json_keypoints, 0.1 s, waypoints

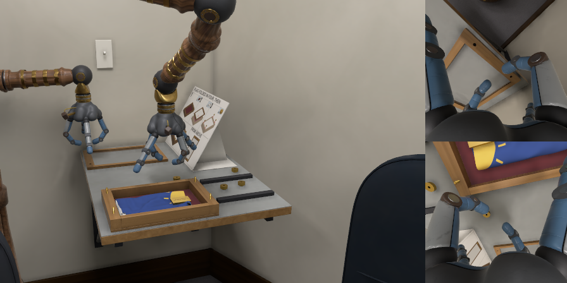R 417 -445 93, 1 0 -100, 34 94 1, 48, tips 0 -34 163, 146 0 158, 0 34 163, -146 0 157. L 576 -27 72, 1 0 -100, -59 80 0, 40, tips 0 30 163, 144 0 159, 0 -30 163, -146 0 158. Base. Camera -886 -980 587, 92 26 -29, 28 -96 1
{"right": {"points": [415.4, -445.1, 213.3, 405.0, -476.9, 93.1, 428.5, -412.8, 93.5], "thumb": [0.0, -33.7, 163.0], "index": [145.8, -0.2, 157.7], "middle": [-0.3, 34.1, 162.7], "ring": [-146.4, 0.1, 157.3]}, "left": {"points": [575.1, -26.9, 191.9, 557.9, -2.7, 71.8, 593.6, -51.0, 72.0], "thumb": [0.0, 29.9, 162.9], "index": [144.1, 0.1, 159.4], "middle": [0.0, -29.8, 163.1], "ring": [-145.8, 0.1, 157.8]}, "base": [0.0, 0.0, 0.000]}

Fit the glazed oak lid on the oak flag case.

{"right": {"points": [449.3, -419.0, 214.2, 444.9, -452.0, 93.9, 458.2, -384.8, 94.5], "thumb": [0.0, -34.7, 163.3], "index": [144.9, -0.2, 157.9], "middle": [-0.3, 34.9, 162.9], "ring": [-146.4, 0.1, 157.4]}, "left": {"points": [574.8, -27.5, 191.8, 557.3, -3.2, 71.7, 592.8, -51.8, 71.8], "index": [146.0, 0.2, 157.5], "middle": [0.0, -30.4, 162.6], "ring": [-146.1, 0.2, 157.5]}}
